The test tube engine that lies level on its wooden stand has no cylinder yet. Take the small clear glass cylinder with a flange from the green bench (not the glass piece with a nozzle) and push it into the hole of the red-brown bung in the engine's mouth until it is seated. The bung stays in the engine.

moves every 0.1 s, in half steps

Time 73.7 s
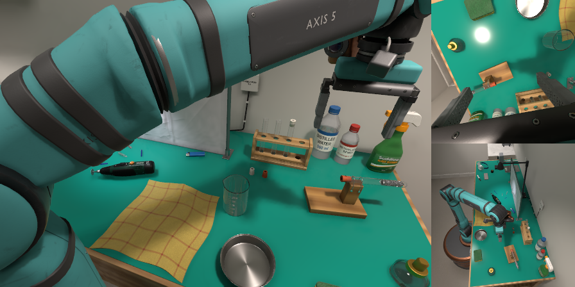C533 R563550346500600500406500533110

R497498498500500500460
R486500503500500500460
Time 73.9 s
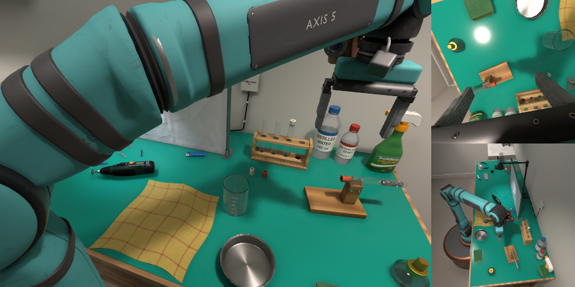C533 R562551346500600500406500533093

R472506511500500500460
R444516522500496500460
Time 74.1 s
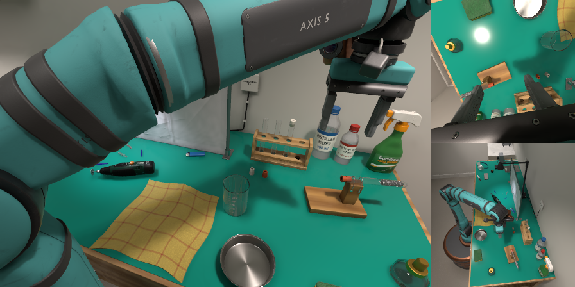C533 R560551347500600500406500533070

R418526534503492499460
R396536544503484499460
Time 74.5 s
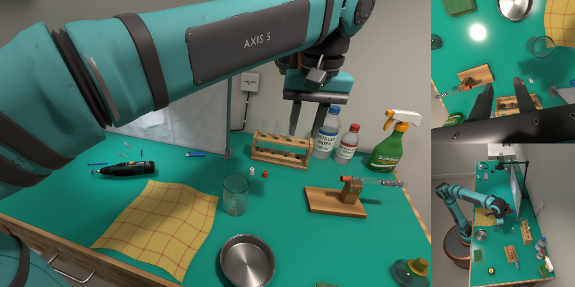C533 R541559356500600501402500522030

R371548557506468501500
R371548557506468501500
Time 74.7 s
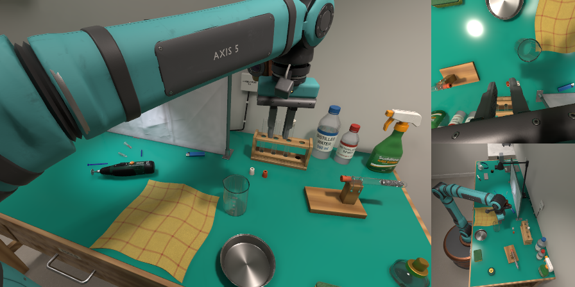C533 R529563361500600502401500512021

R373550558506468501500
R373550558506468501500
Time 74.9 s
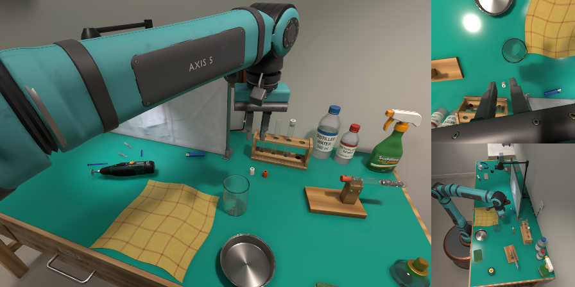C533 R518568367500600504400500502021

R373550558506468501500
R373548558507468500500
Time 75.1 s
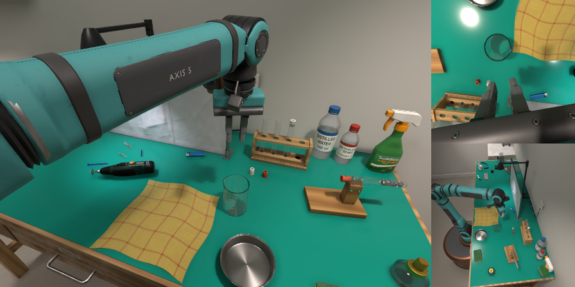C533 R506573372499600505400500492021

R373548558507468500500
R373548558507468500500
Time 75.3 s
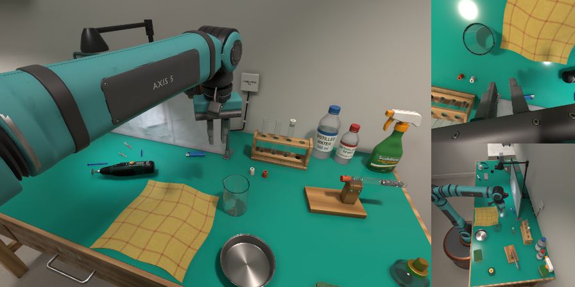C533 R495577378500600507402501482021

R373546558506468501500
R372546560506468501500
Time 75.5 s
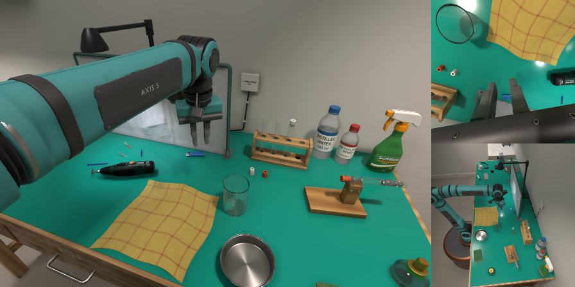C533 R483582383499600508404502472021

R372544560506468501500
R370544559507468500500
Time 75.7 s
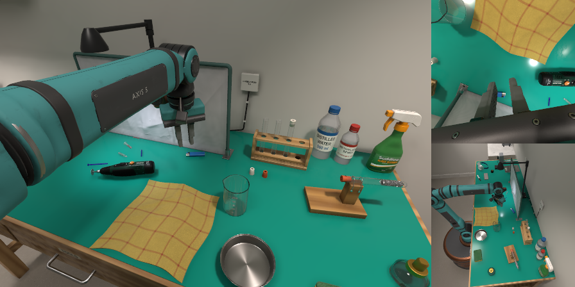C533 R472586389499600509407502463021

R369542560507468500500
R369540560507468500500
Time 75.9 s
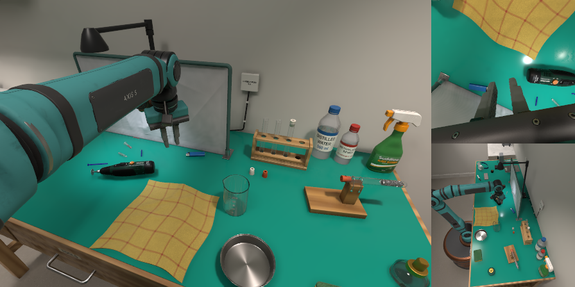C533 R460590394499599511412504453021

R371540561507468500500
R371538561507468500500
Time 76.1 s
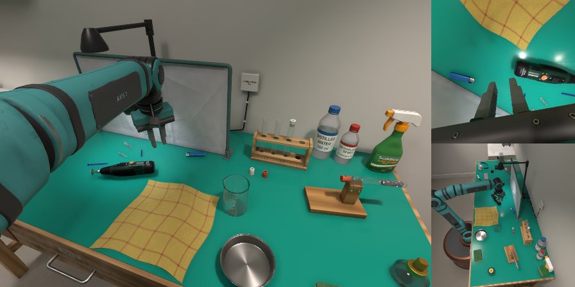C533 R448594400498599513417506445021

R368536562507468500500
R368534562506466499500
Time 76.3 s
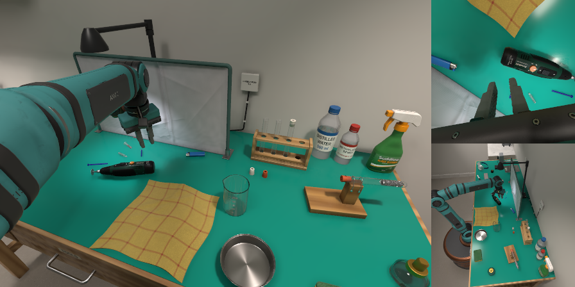C533 R439597404498599514421507439021

R370532563506466499500
R370532566506472499500
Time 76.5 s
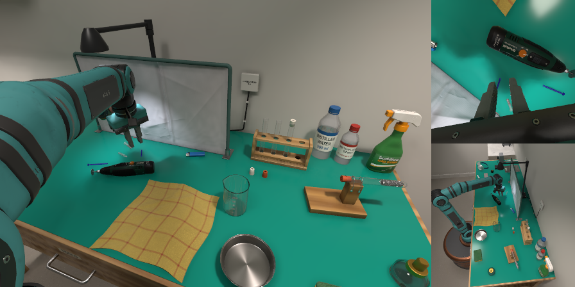C533 R425601411497599515430509429021

R370532566504480500500
R376530565
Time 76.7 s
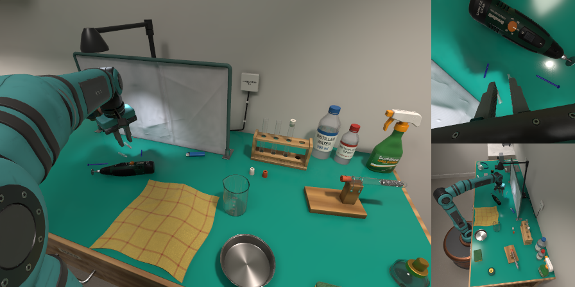C533 R413604417497599516434510425021

R387526562502494501500
R407524556502498501500
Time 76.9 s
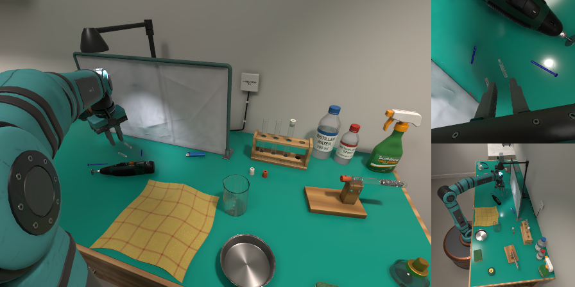C533 R403606423497599517435511425021

R427522549
R452518541
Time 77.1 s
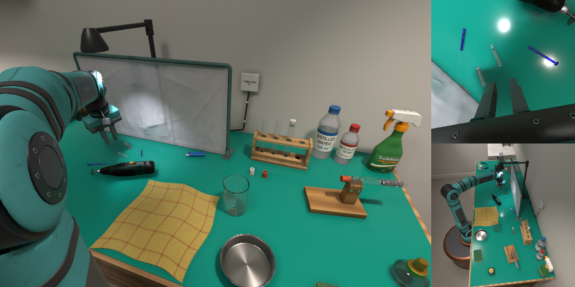C533 R398608427497599517435511425021

R477516530
R492510516
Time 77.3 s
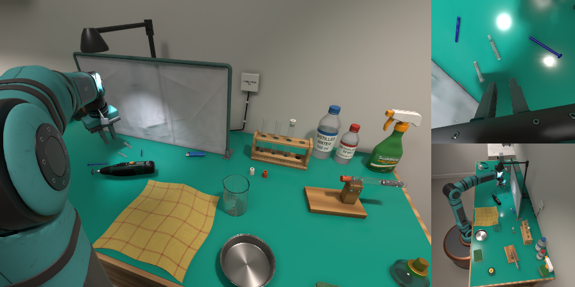C533 R394610430497599517435511425021

R500504507
hold
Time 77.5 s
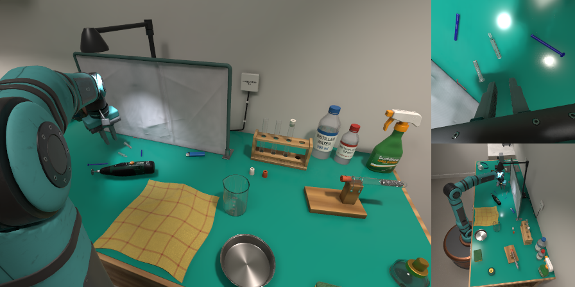C533 R394611431497598517435511425021

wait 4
R502496497
R503494495
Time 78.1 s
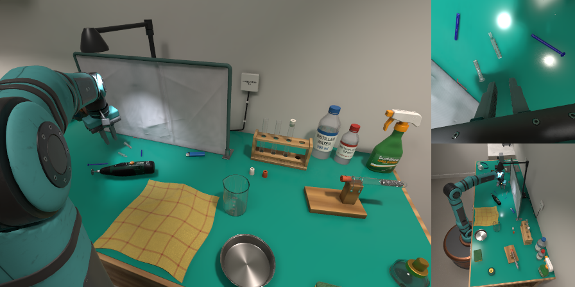C533 R394611431496598517435511425021

hold
hold
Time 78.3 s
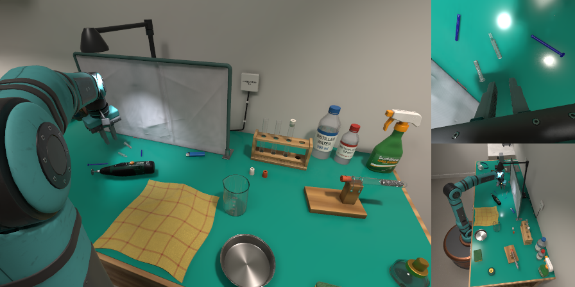C533 R395610431496598517435511425021

hold
R512504512497500498500
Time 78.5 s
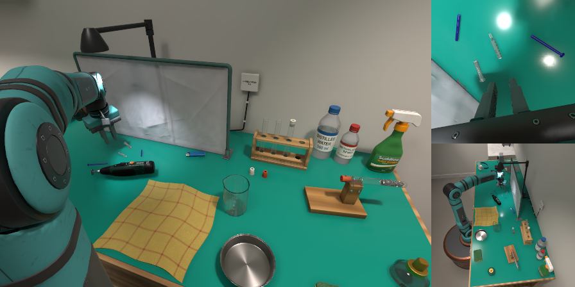C533 R395610431496598517435511425021

R524514526490502494500
R537530546482504491500
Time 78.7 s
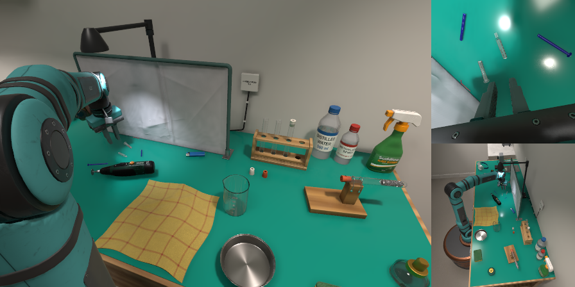C533 R397612434499599513435509425021

R543542552478504489500
R537548544485502491500
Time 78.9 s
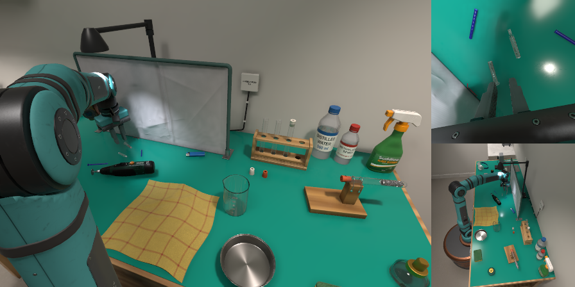C533 R401617439502600506434506425021

R525546527
R514538511498500499500
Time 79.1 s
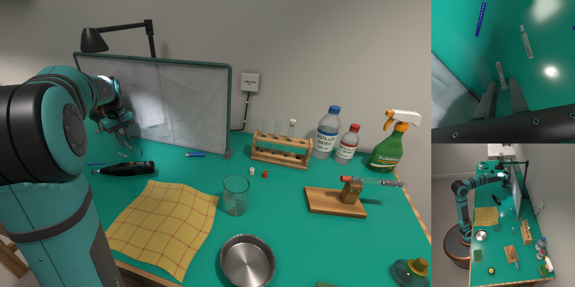C533 R403620441503600504434506425021

R507526504
R503514499
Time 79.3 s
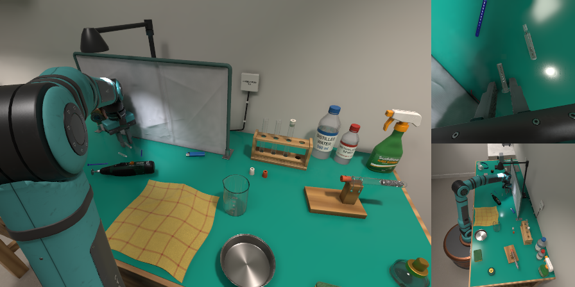C533 R403622442503600504434505425022

hold
R503512499501500498500
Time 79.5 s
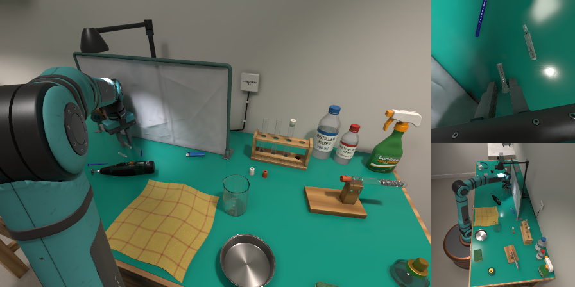C533 R403622442503600504434504425022

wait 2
R503502499
R503496499
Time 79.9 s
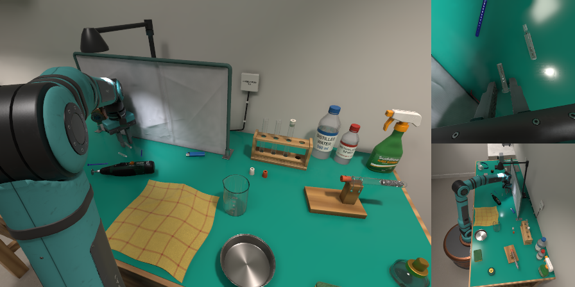C533 R403622442503600503434504425022

R501494494506500494500
R503494488510498492500
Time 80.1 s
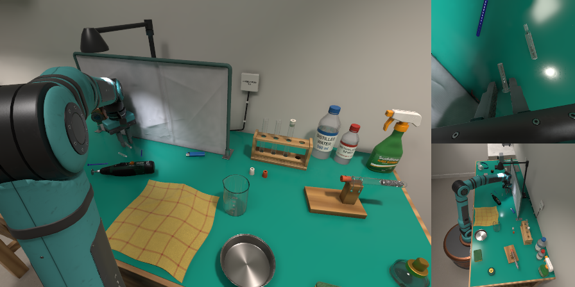C533 R404622442504600504434505425021

R502494485510498492500
hold
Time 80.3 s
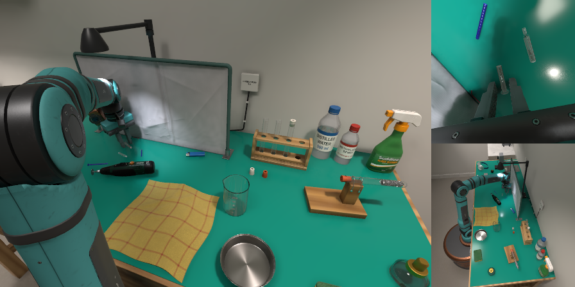C533 R404622441506600506435509425021

R502496497503500499500
R501498498
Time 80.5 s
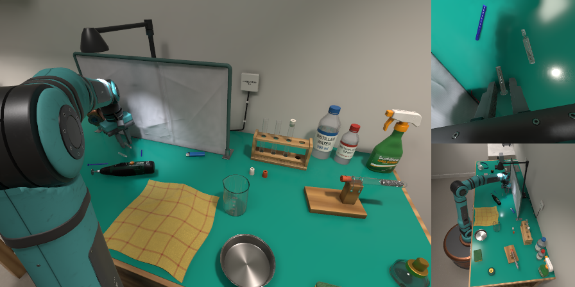C533 R404622441507599508435511425021

hold
hold
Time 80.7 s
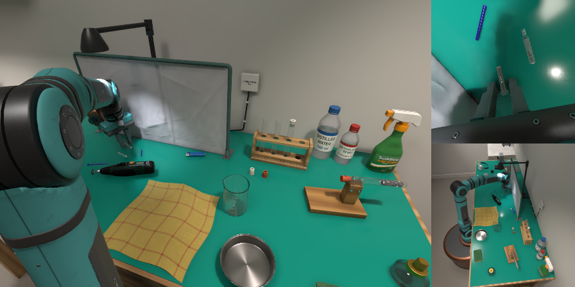C533 R404622441507599508435511425021

hold
R501496498500500500478
hold
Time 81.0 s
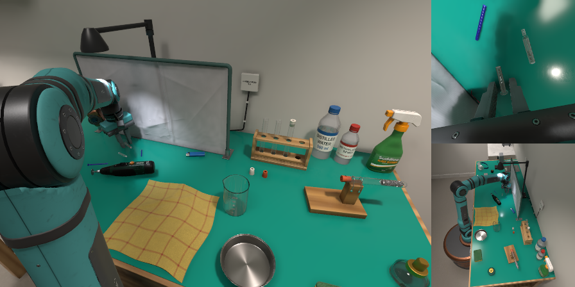C533 R404622440507599508435511425021

hold
hold
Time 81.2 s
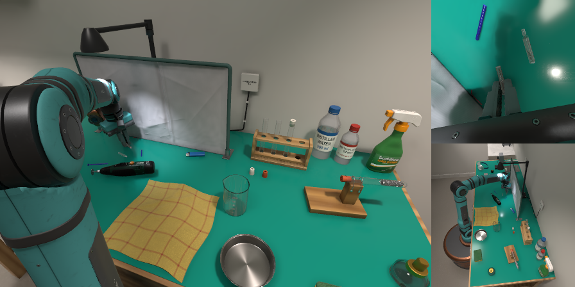C533 R404622441507599508435511425007

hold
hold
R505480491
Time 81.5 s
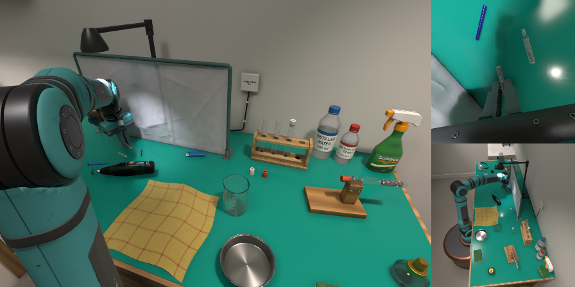C533 R404622441507599508435511425007

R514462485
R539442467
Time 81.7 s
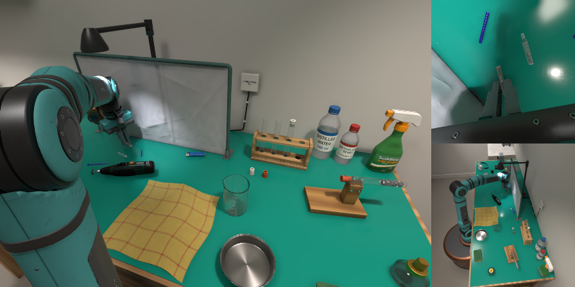C533 R405618439507599508435511425007

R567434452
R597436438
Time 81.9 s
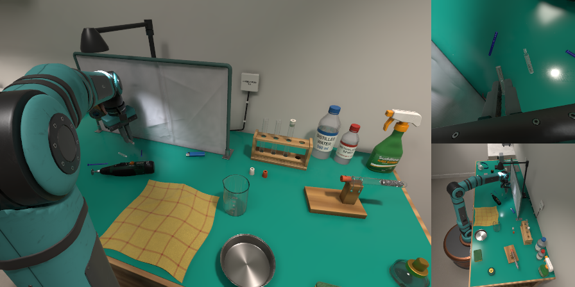C533 R412612434507599508435511425008

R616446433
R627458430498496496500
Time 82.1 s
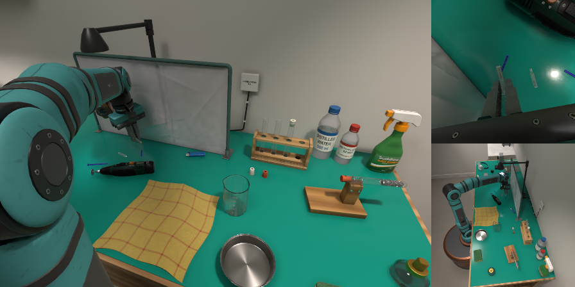C533 R423607428506599508435510425008

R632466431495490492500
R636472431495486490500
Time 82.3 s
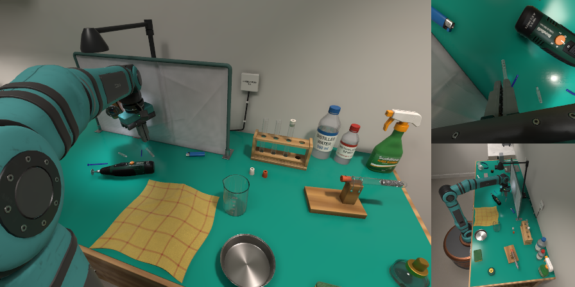C533 R435604422508599507438511422000

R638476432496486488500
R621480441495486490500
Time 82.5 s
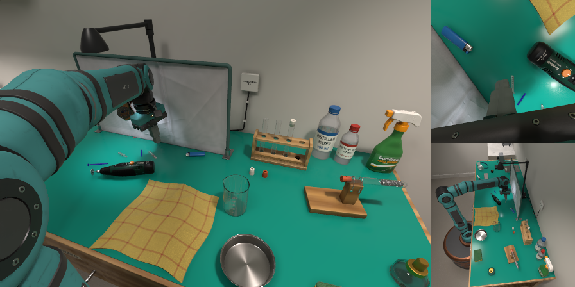C533 R447603416511599507442512419000

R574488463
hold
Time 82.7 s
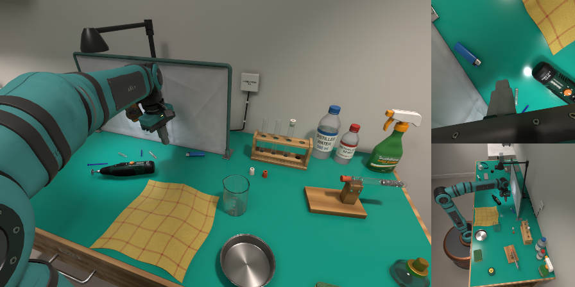C533 R453602413512599506444511418000

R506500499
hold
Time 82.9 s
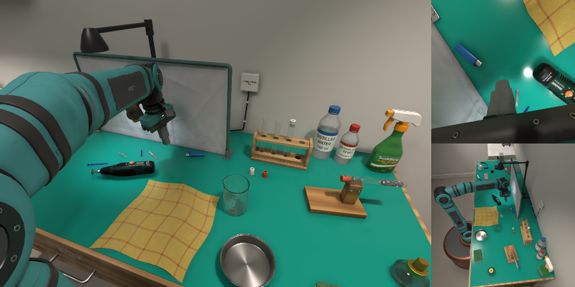C533 R454602413512599505445511418000

hold
R482502506501506503522
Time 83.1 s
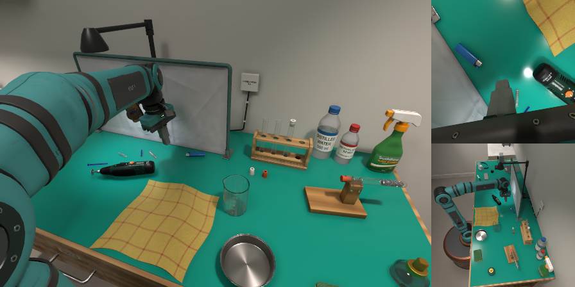C533 R453602413512599505444511418000

R463510517499512506500
R437524534497520512500
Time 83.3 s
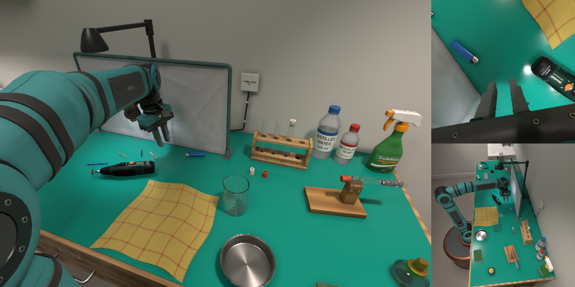C533 R450603415510599504440510420022

R422540543495526516500
R420556542495528516500
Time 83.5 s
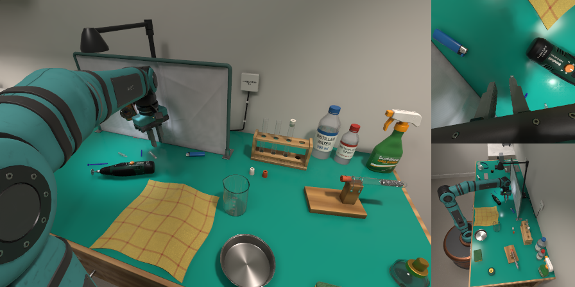C533 R442607419506600502433505426022

R432566534496526514500
R454566521498518511500
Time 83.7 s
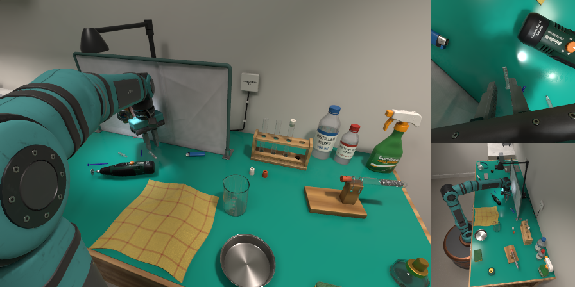C533 R437612422503600500429502430022

R475558510
R492544502
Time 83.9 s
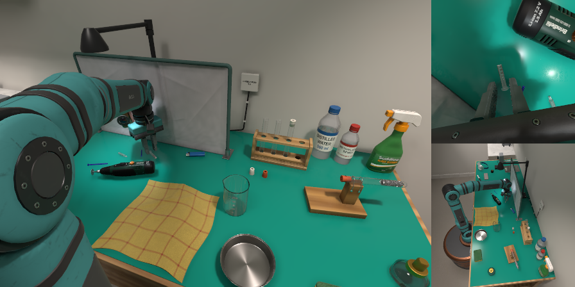C533 R434619424500600500426500433022

R498528499
R501514498
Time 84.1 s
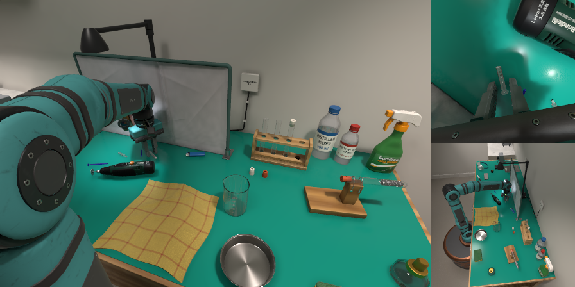C533 R434622424500600500426500433022

R501504498
hold
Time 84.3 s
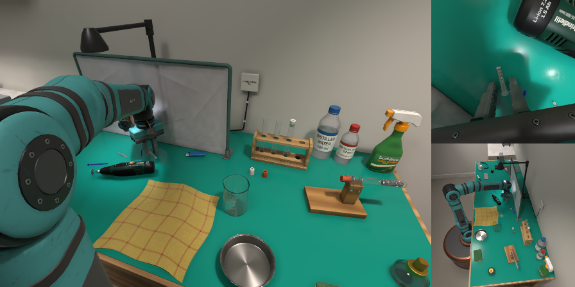C533 R434622424500600500426500433022

hold
R501498498500500500478
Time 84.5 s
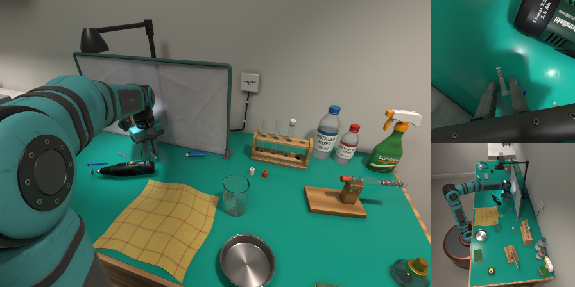C533 R434622424500600500426500433022

hold
hold
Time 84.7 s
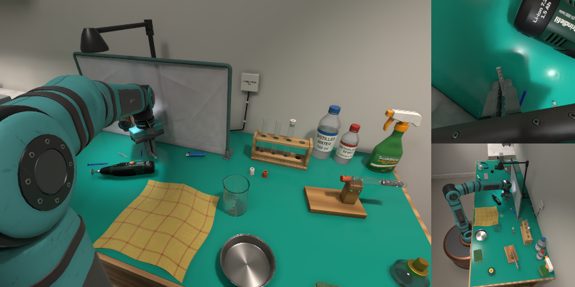C533 R434622424500600500426500433007

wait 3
R505480496
R514462492
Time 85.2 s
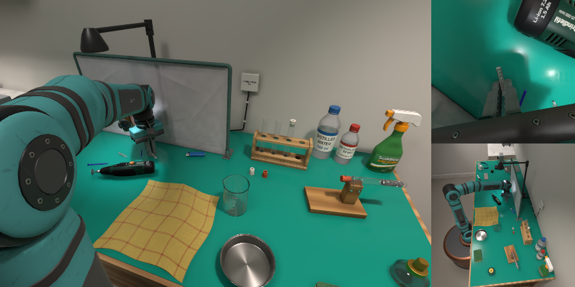C533 R434622424500600500426500433007

R538440481501496498500
R567432468500492496500
